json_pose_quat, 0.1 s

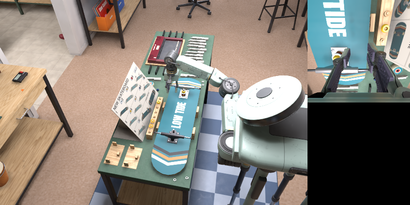R 602 -437 147, 1 0 -100, 100 0 1, 40. Base. Camera 336 786 1346, 21 -66 -72, -97 -24 -7
{"arm": {"position": [0.602, -0.437, 0.147], "rotation": [0.001, 0.709, 0.705, 0.002], "gripper": 0.040}, "base": [0.000, 0.000, 0.000]}

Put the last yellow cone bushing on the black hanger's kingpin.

{"arm": {"position": [0.644, -0.412, 0.131], "rotation": [0.002, 0.709, 0.705, 0.003]}}
